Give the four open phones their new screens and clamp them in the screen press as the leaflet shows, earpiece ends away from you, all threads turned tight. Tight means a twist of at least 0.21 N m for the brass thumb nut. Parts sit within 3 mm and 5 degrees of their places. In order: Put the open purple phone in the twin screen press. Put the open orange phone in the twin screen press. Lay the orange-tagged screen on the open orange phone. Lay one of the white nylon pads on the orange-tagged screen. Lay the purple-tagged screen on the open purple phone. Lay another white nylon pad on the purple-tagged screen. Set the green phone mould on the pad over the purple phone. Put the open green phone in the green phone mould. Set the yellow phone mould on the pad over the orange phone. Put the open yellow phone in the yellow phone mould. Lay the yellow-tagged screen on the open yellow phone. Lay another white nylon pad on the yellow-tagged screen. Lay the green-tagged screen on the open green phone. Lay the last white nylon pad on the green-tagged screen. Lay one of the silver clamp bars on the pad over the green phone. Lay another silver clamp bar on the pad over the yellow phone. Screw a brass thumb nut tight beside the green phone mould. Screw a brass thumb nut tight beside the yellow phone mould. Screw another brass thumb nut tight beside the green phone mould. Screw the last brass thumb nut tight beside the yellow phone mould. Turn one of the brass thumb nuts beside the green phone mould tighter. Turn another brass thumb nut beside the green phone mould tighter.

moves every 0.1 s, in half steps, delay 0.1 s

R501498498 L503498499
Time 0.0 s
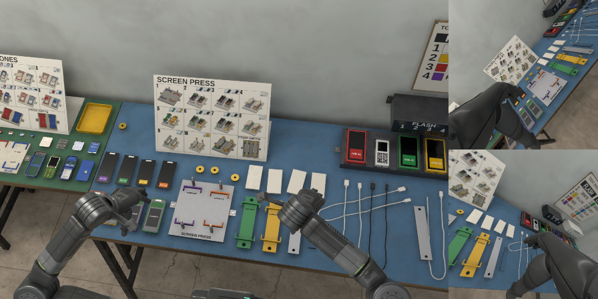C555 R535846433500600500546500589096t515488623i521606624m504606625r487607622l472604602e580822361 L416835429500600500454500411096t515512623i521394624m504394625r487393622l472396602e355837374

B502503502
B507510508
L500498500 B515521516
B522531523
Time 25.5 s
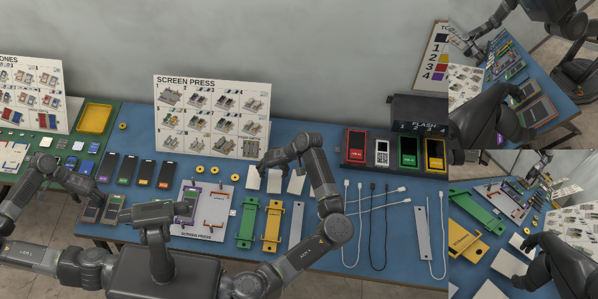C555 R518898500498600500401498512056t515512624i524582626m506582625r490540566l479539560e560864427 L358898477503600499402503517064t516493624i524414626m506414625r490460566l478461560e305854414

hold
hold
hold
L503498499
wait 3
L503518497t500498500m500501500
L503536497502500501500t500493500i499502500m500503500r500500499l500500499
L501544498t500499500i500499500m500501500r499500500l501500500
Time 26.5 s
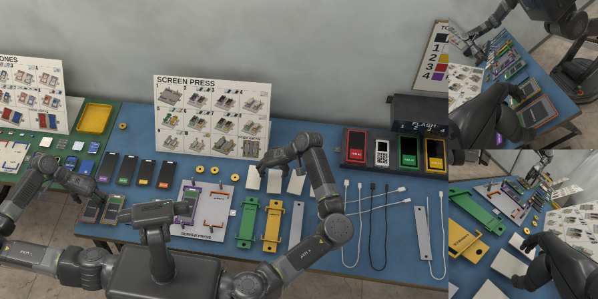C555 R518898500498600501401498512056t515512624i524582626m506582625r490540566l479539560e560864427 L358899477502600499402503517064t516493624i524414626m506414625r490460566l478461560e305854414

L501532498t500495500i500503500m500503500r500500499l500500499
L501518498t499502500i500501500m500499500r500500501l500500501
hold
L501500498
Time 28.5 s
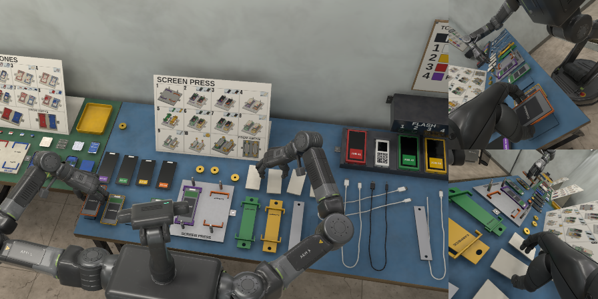C555 R518898500498600501401498512056t515512624i524582626m506582625r490540566l479539560e560864427 L365892476502600500402502517054t515488624i524419625m506419625r490460559l479461554e305854416

L619488493e524522570
L622496492r499499498l500499499e531520577
L622496492e536520580
L623498490e545522585
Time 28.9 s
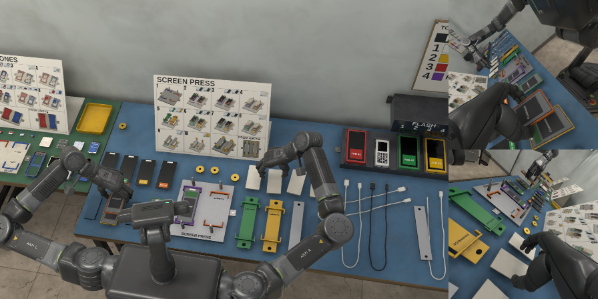C555 R518898500498600501401498512056t515512624i524582626m506582625r490540566l479539560e560864427 L384889476502600500402502518054t515488624i523419625m506419625r490459557l479460553e309859429

L622498492i500504500r500498499l500499499e552520587
L622498492
L620498491
L623496490
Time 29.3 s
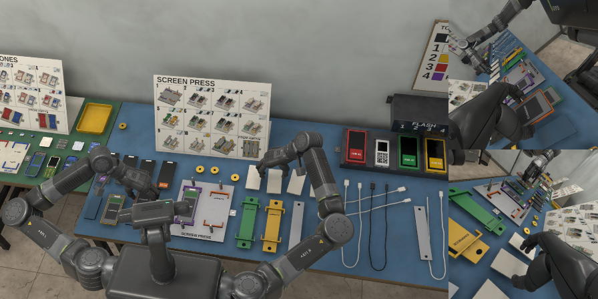C555 R518898500498600501401498512056t515512624i524582626m506582625r490540566l479539560e560864427 L410890474501600500402502518054t515488624i524419625m506419625r490457556l478459551e319862445

L623498490
L620498491e593502579
L620498491e597498572
L619498493e603496566
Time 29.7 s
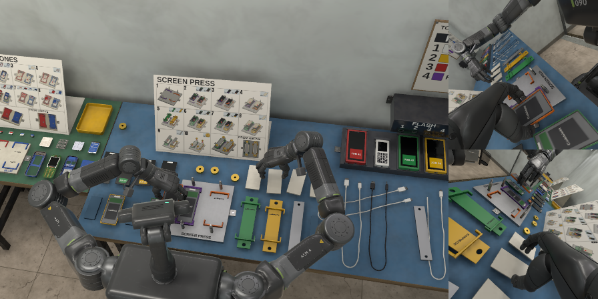C555 R519898500498600500401498512056t515512624i524582626m506582625r490540566l479539560e560864427 L433890473501600500402501518054t515488624i524419625m506419625r490457556l478459551e335865462

L619498493e606496558
L619500493
L613512493
L602534494
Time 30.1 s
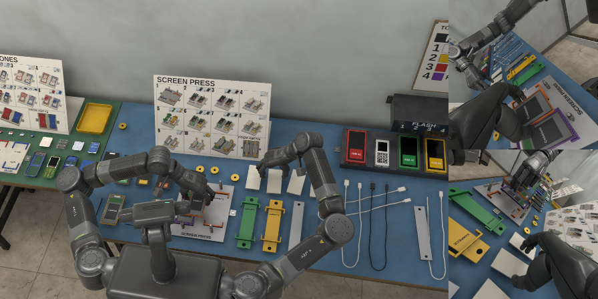C555 R519898500498600500401498512056t515512624i524582626m506582625r490540566l479539560e560864427 L453890472501600499402501518054t515488624i524419625m506419625r490457556l478459551e355864474

L573552495
L537558497
L509548499
hold
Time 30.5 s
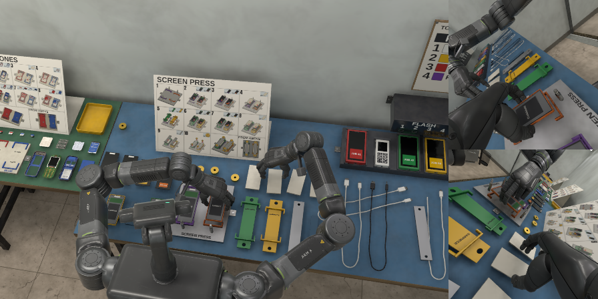C555 R519898500498600501401498512056t515512624i524582626m506582625r490540566l479539560e560864426 L469900471501600500402501517054t515488624i524419625m506419625r490457556l478459551e369868477

hold
hold
hold
hold
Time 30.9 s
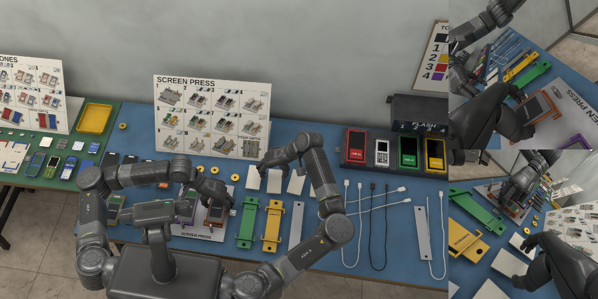C555 R519898500498600501401498512056t515512624i524582626m506582625r490540566l479539560e560864426 L469902471502600500402502517054t515488624i524419625m506419625r490457556l478459551e369870477

L496498499
L494498500
hold
L496498499
hold
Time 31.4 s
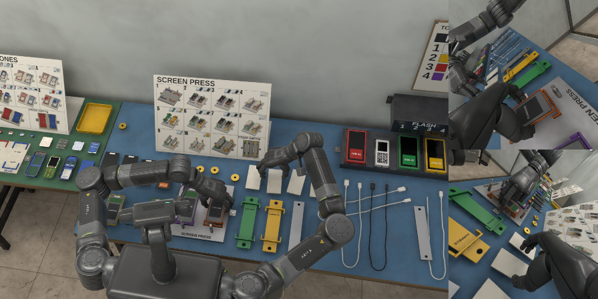C555 R519898500498600501401498512056t515512624i524582626m506582625r490540566l479539560e560864426 L469902472502600500402502517054t515488624i524419625m506419625r490457556l478459551e368870477

hold
L497500497503500499500
L495504496504502499500
L492510498
L494514498
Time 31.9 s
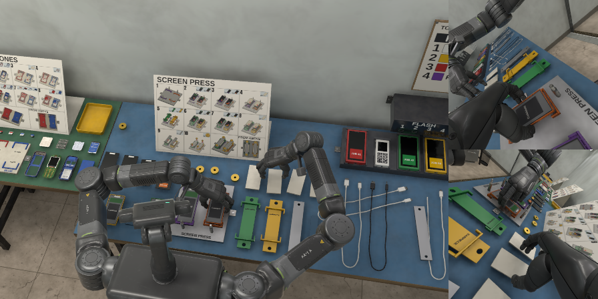C555 R519898500498600501401498512056t515512624i524582626m506582625r490540566l479539560e560864426 L468902471502600501402502518054t515488624i524419625m506419625r490457556l478459551e368870476

L496510499501500498500
hold
hold
L499500497t500494500i500503500m500504500
L501500498t500498500i500501500m500501500
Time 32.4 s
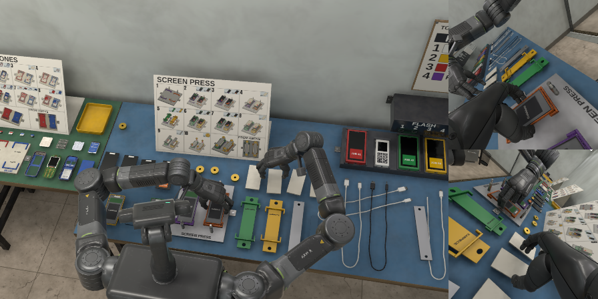C555 R519898500498600501401498512056t515512624i524582626m506582625r490540566l479539560e560864426 L468904471503600502402502518054t515488624i524419625m506419625r490457556l478459551e367871476

Lt500501500i500499500m500499500
L498498499t500501500
L498484499t500502500i500498500m500498500
L498466499t500503500i500497500m500497500
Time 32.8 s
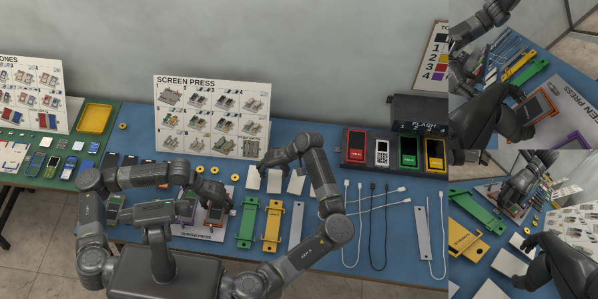C555 R519898500498600501401498512056t515512624i524582626m506582625r490540566l479539560e560864427 L468904471502600502402502518056t515489624i524418625m506418626r490457556l478459551e367871476

L493442502t500504500i500496500m500496500r500500501l500500501e499464504
L482428511i500498500r500502504l500500503
L454432534i500499500m500499500r500501503l500501503
L426450555r500502506l501502505
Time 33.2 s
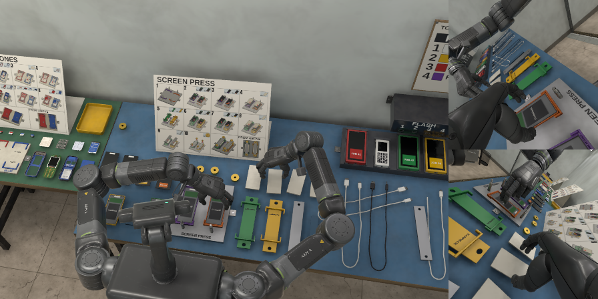C555 R519898500498600501401498512056t515512624i524582626m506582625r490540566l479539560e560863426 L467895472503600502402502518064t515493624i524414625m507414626r490458557l478459552e367866477

L408474572497500501500l501501504
L403488577r500500504l500500503
L402498579r500500502l500500502
L402498579t500499500r500500502
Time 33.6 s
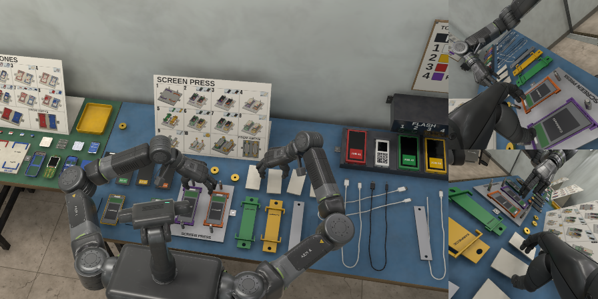C555 R519898500498600501401498512056t515512624i524582626m506582625r490540566l479539560e560863426 L452889485503600501402502518065t515493624i524414625m507414626r490460563l478460557e356864474

L403500577497498501500r500500502l501500501e454498479
L405500577l501500501e462496482
L408512574r500500501e469500484
L416522568e477508487
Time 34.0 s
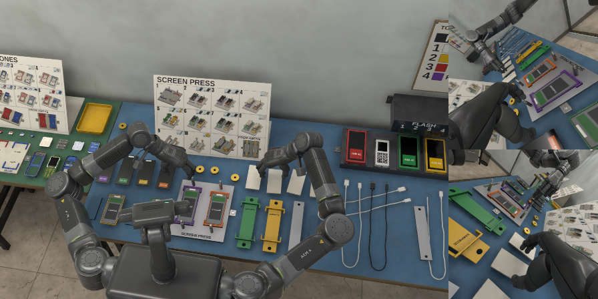C555 R519898500498600501401498512056t515512624i524582626m506582625r490540566l479539560e560864426 L434889500502600500402502518064t515493624i524414625m507414626r490459566l479461559e346865469

L440540544e487514490
L470546522
L490536505
hold
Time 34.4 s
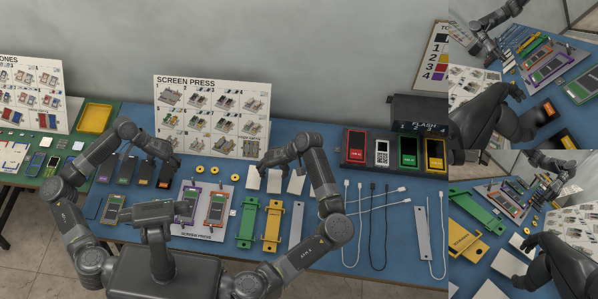C555 R519898500498600501401498512056t515512624i524582626m506582625r490540566l479539560e560863426 L421896509503600500402503518064t515493624i524414625m507414626r490460566l479461559e342867466

L500500500500500500500
hold
hold
hold
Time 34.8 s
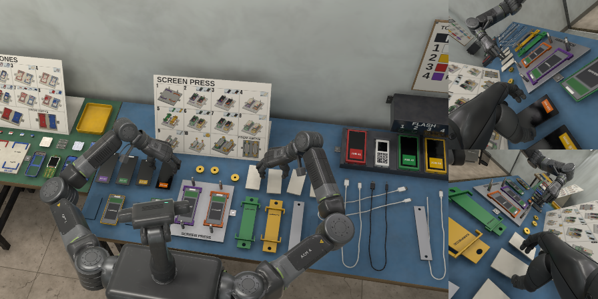C555 R519898500498600501401498512056t515512624i524582626m506582625r490540566l479539560e560863426 L421898510502600499402502518064t515493624i524414625m507414626r490460566l479461559e342868466

hold
hold
L501498496
hold
L501498496
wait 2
L501524496t500498500i500501500m500501500
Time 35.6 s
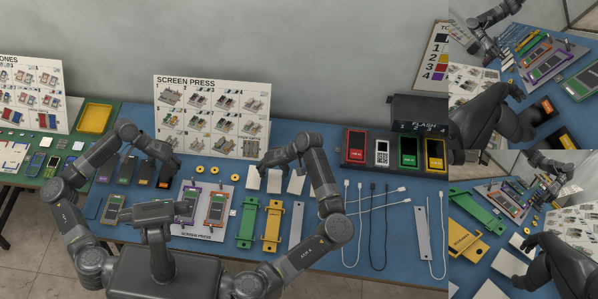C555 R519898500498600501401498512056t515512624i524582626m506582625r490540566l479539560e560863426 L422898510502600499402502518064t515493624i524414625m507414626r490460566l479461559e342868466

L501548496t500493500i500503500m500503499r500500499l500500499
L501556496t500498500i500501500m500501500r500501500l500501500
L499538497t500494500i500503500m500503500r500500499l500500499
L499520497t500502500i500501500m500501500r500500501l500500501
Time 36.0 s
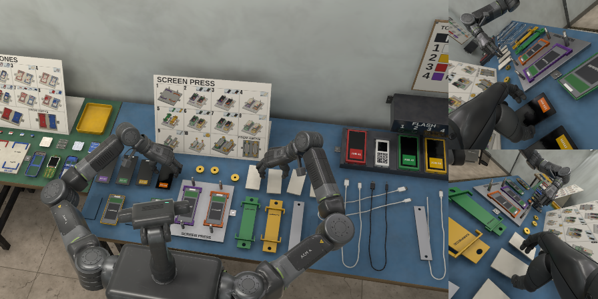C555 R519898500498600501401498512056t515512624i524582626m506582625r490540566l479539560e560863426 L422905509502600499402502518058t515488624i524416625m507416625r490460565l479461559e342871465

hold
hold
Lt500503500
hold
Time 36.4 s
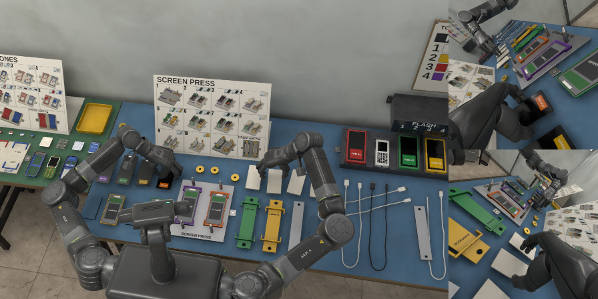C555 R519898500498600501401498512056t515512624i524582626m506582625r490540566l479539560e560863426 L422907509502600500402502518057t515488624i524417625m506417625r490460566l479461560e342872465

L498500499t500496500i500505500m500505500
L499498497t500495500
L499496497500500500500i500505500m500505500
Lt500498500i500501500m499500500
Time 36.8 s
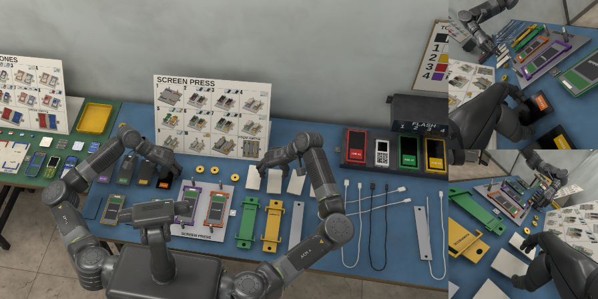C555 R519898500498600500401498512056t515512624i524582626m506582625r490540566l479539560e560863426 L422907509502600500402502518053t515488624i524420625m506420625r490460566l479461560e342872465

L499490497t500497500r500500498l500500498
L499480497r500500497
L499472497m501502500l500500498
L501470498i500502500
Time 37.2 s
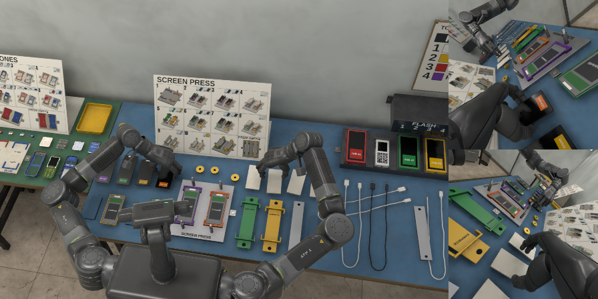C555 R519898500498600501401498512056t515512624i524582626m506582625r490540566l479539560e560863426 L422905509502600500402502518053t515487624i524420625m506419625r490460564l478461558e342872465

L501476498
hold
hold
hold
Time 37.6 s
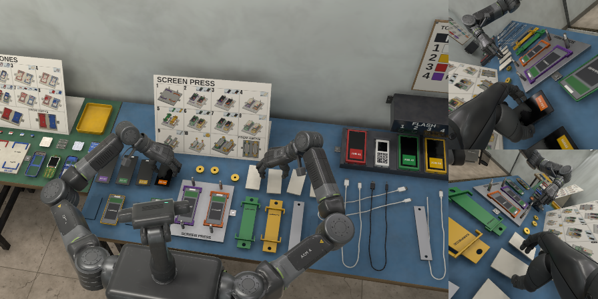C555 R519898500498600501401498512056t515512624i524582626m506582625r490540566l479539560e560863426 L422902509502600500402502518053t515487624i524420625m507420625r490460564l478461557e342870466

L501470496
L509442492e505472510
L531428474e510466514
L554440454502500501500
L574460437504500499500
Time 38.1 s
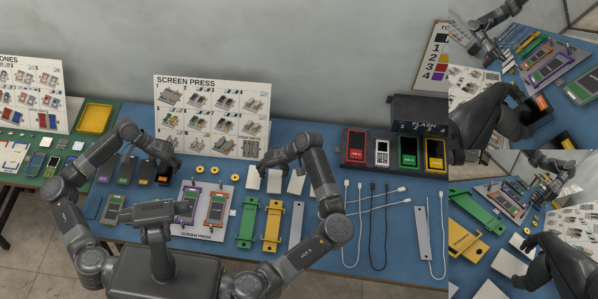C555 R518898500498600501401498512056t515512624i524582626m506582625r490540566l479539560e560864426 L423896509502600500402502518053t515487624i524420625m507420625r490460564l478461557e343866467

L582480431507500498500
L586496426507500498500t501497500r500499499l501499499
L588498425505500497500
L586498426505498497500e544492520
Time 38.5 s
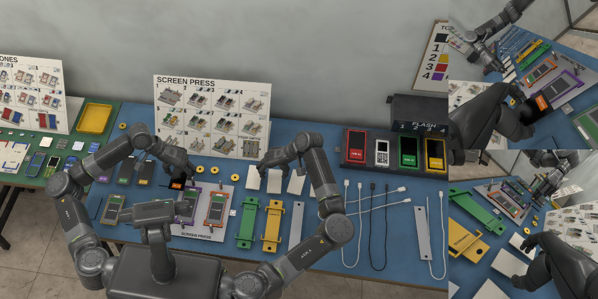C555 R519898500498600501401498512056t515512624i524582626m506582625r490540566l479539560e560864426 L439889495502600503402502518053t515487624i524420625m507420625r490460563l479461557e348865470

L588498427505498497500
L586500426507500498500
L585504428507500498500
L576522436
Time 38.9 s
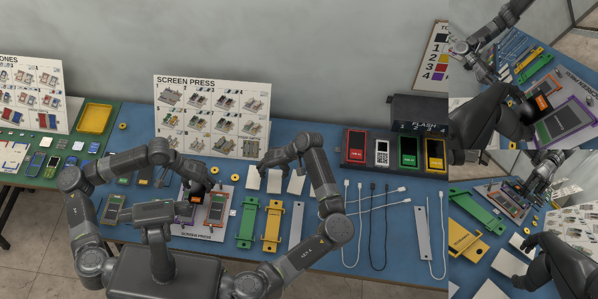C555 R519898500498600501401498512056t515512624i524582626m506582625r490540566l479539560e560863426 L456889482503600507401502517053t516487624i524420625m507420625r490459563l479460557e358863474

L563540444503500499500
L538552464503500499500
L516548482
L499532496
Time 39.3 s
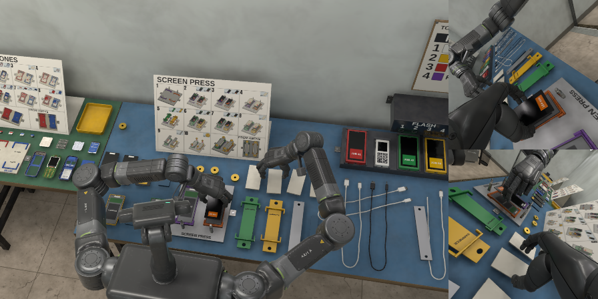C555 R519898500498600501401498512056t515512624i524582626m506582625r490540566l479539560e560864426 L469896472503600509401502517053t516487624i524420625m507420625r490459563l479460557e368866477

L497514497
hold
hold
hold
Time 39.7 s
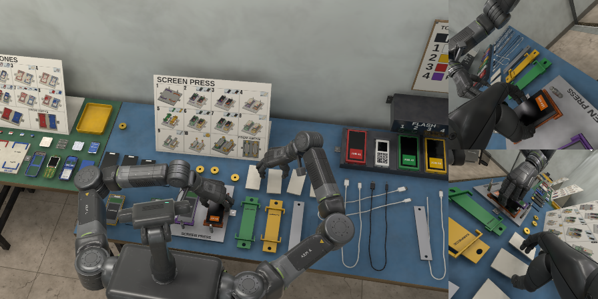C555 R519898500498600501401498512056t515512624i524582626m506582625r490540566l479539560e560863426 L469900471504599510401502517053t516487624i524420625m507420625r490459563l479460557e368869477

L495496503
L492496504501502498500
L492500504
L496508501e494500498
L496514499
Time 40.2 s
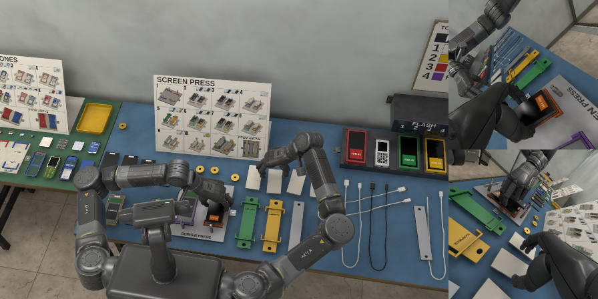C555 R519898500498600501401498512056t515512624i524582626m506582625r490540566l479539560e560864426 L468900472505599510402503518053t516487624i524420625m507420625r490459563l479460557e367869476

L498514499
L499510497
hold
hold
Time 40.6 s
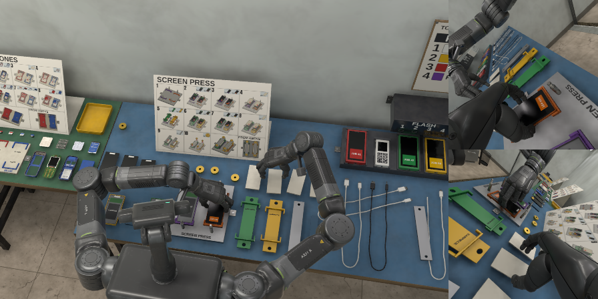C555 R519898500498600501401498512056t515512624i524582626m506582625r490540566l479539560e560863426 L468903472505599510402503518053t516487624i524420625m507420625r490459563l479460557e366870476

hold
hold
hold
L496498499
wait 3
Lt500498500i500501500m500501500
Lt500501500i500500501m500501500
Li500499500m500499500
L497496497t500502500i500498500m500498500
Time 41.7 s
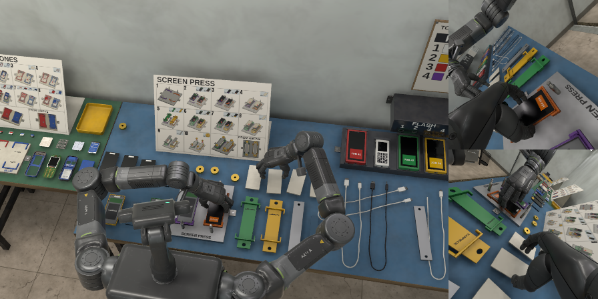C555 R519898500498600501401498512056t515512624i524582626m506582625r490540566l479539560e560863426 L468903472505599510402503518053t516488624i524420626m507420626r490459563l479460557e366870476

L497482497t500502500i500497499m500497500
L494468500t500503500i500497500m500497500
L476460509t500502500m500497500r500500501l500500501
L452464521t500501500r500500502l500500502
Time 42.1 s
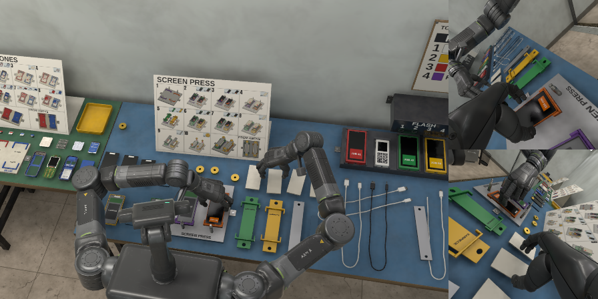C555 R519898500498600501401498512056t515512624i524582626m506582625r490540566l479539560e560863426 L468901472505599510402503518058t515490624i524417625m507417626r490459563l479460557e366868476

L422474534
L402486545r500500502
L390496550497500501500r500501501l500501501
L388500551496500501500r500501501
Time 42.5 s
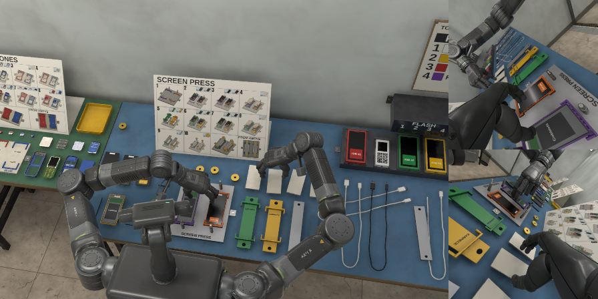C555 R519898500498600501401498512056t515512624i524582626m506582625r490540566l479539560e560863426 L456896478505599510402503518061t515491624i524416626m507415626r490459565l479460558e355867473

L388500551495500503500e419498456
L390498550496500501500e428494457
L390498550495500503500
L390498550
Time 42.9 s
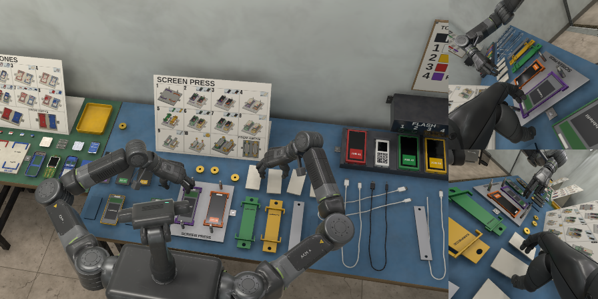C555 R519898500498600501401498512056t515512624i524582626m506582625r490540566l479539560e560864426 L435896488504600508402503518061t515491624i524416626m507415626r490460566l479461559e339867465

L388498551495500503500
L390498550
L390500550496500501500
L390500550496498501500e472490475
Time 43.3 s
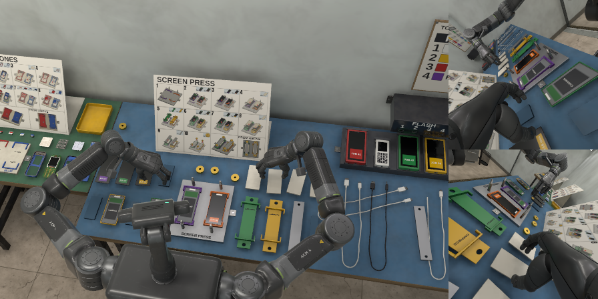C555 R519898500498600501401498512056t515512624i524582626m506582625r490540566l479539560e560864426 L411896498504600505402503518061t515491624i524416626m507415626r490460566l479461559e329866457

L390500552495498503500
L390498552
L392498550497500503500
L393498548
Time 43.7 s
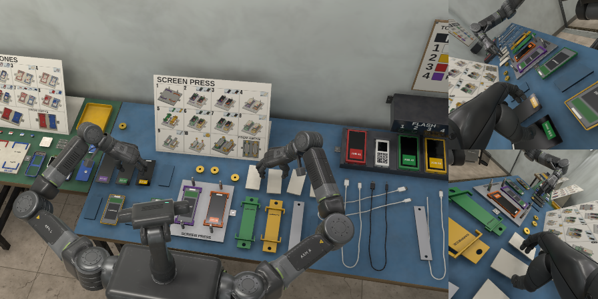C555 R518898500498600501401498512056t515512624i524582626m506582625r490540566l479539560e560864426 L390896508503600502401503517061t515491624i524416626m507415626r490460566l479461559e325865452

L393498548497500501500
L398500546497500501500
L420508536e512488516
L444514525e509492511
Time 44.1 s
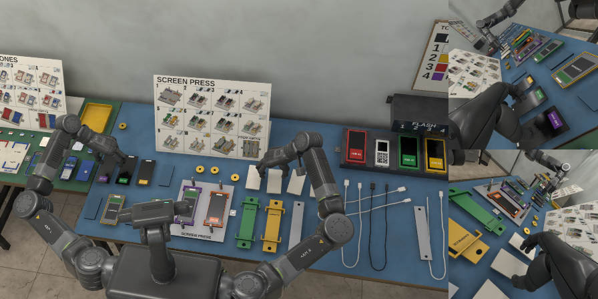C555 R518898500498600501401498512056t515512624i524582626m506582625r490540566l479539560e560864426 L370896517504600500401504517061t515491624i524416626m507415626r490460566l479461559e325864453

L471512512
hold
hold
hold
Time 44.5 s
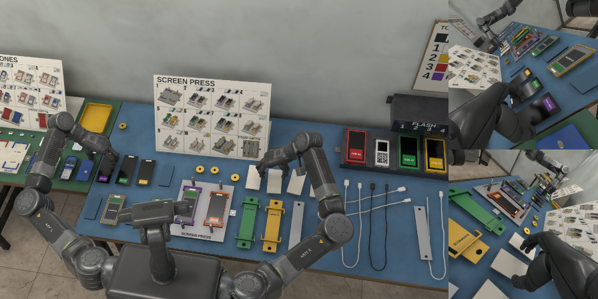C555 R518898500498600501401498512056t515512624i524582626m506582625r490540566l479539560e560864426 L364899520503600500401503517061t515491624i524416626m507415626r490460566l479461559e326864454

hold
hold
L503496499
L504496499
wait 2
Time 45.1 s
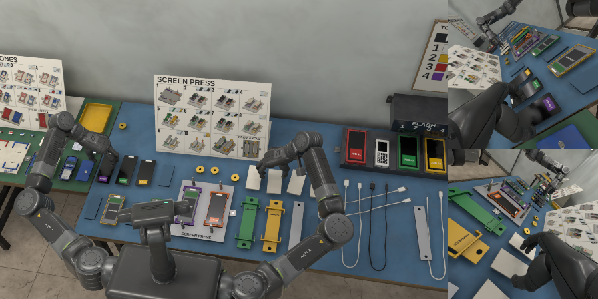C555 R518898500498600501401498512056t515512624i524582626m506582625r490540566l479539560e560864426 L365898520503600500401503517061t515491624i524416626m507415626r490460566l479461559e326864454

hold
R506508495 L503522497500502500500
R510518495 L504544495499502502500
R510528495 L504552495499502502500
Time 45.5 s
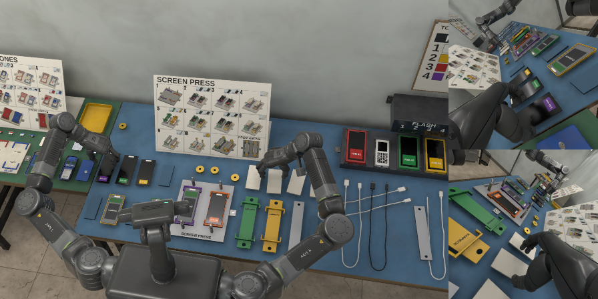C555 R519899500498600501401498512056t515512624i524582626m506582625r490540566l479539560e560864426 L365901520503600500402503517061t515491624i524416626m507415626r490460566l479461559e326864454

R505530497499502502500 L503536497
R501530498 L501520498
R501528498
R501518498
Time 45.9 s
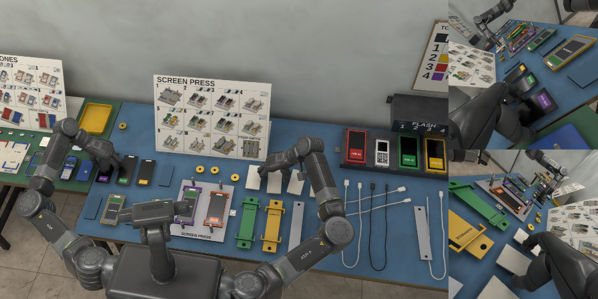C555 R520905499497600500401497513056t515512624i524582626m506582625r490540566l479539560e560867425 L366907520502600500402502518061t516491624i524416626m507415626r490460566l479461559e326867454

L501502498
Lt499499500m499500500
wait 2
Rt500505500i500495500m500495500 L501498498t499494500i500504500m500505500
L501496498
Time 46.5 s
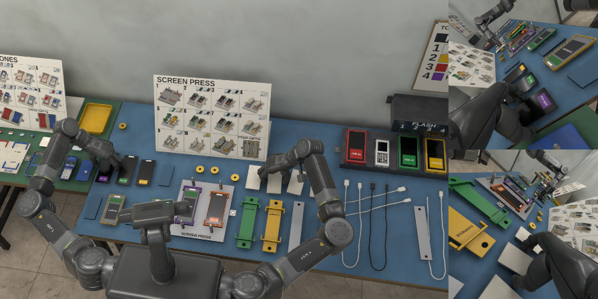C555 R520907499497600500401497513056t515512624i524582626m506582625r490540566l479539560e560868425 L366907520502600500402502518061t515491624i524416626m506415626r490460566l479461559e326867454

Rt500505500i500495500m500495500 Lt500495500i500504500m500505500
R501496498t500499500i500495500m500495500 L501494498t500495500i500505500m500505500
R501486498t499500500i500499500m500499500 L501486498i500506500m500505500
R501476498t500503500r500500499l500500498 L501476498t500499500i500501500m500501500
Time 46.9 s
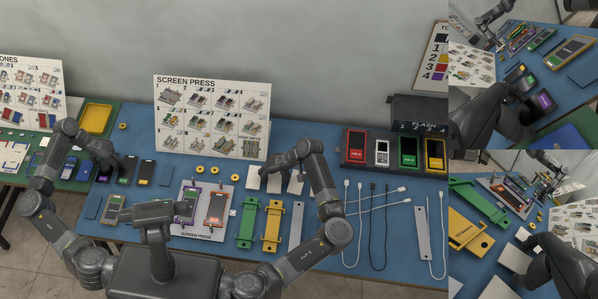C555 R520907499497600500401497513048t515514625i524577626m506577626r490540566l479539560e560868425 L366907520502600499402502518053t515488624i524420626m506421626r490460566l479461559e326867454

R501468498r500501498 L501468498t500497500m500501499r500500499l500500499
R501468496t501505500i500499500m500499500l500500498 L501470496r500500498l500500498
R501476498m500498499r500501498l501500498 Lt500495499i499502499
R501486498 L501490498t500496500m500502500r500499498
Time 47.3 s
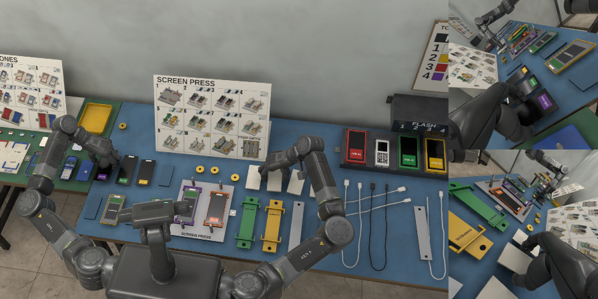C555 R520902499497600500401497513048t515515625i524578626m506578626r490541564l478539558e560866425 L366903520502600499402502518053t515489625i524421626m506421625r490460565l479461558e326865454

Ri500498499
hold
hold
L504466495
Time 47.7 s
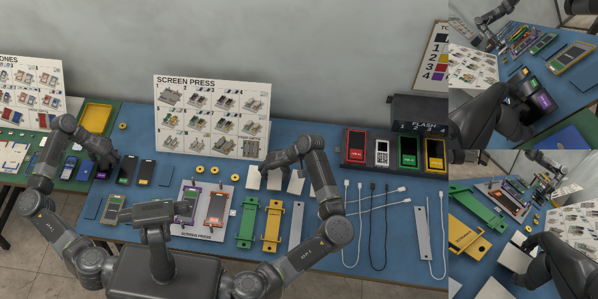C555 R520900500497600500401497513047t516515625i524577625m506577625r490541563l479539557e560866426 L365902520502600499402502518052t515488625i523421625m506421626r490459563l478461557e326865454

L513438492
L541426475
L571440459e494484494
L594464446502500501500e490494491
